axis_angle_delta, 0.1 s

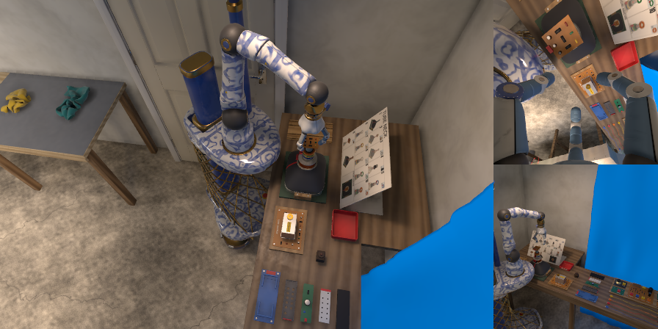R 353 127 396, -1 0 -100, 92 -39 -1, 70, tips 0 -43 147, 37 21 146, -37 22 147. Base. Camera 786 -461 1366, -45 30 -84, 65 75 -8

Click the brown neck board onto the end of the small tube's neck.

done
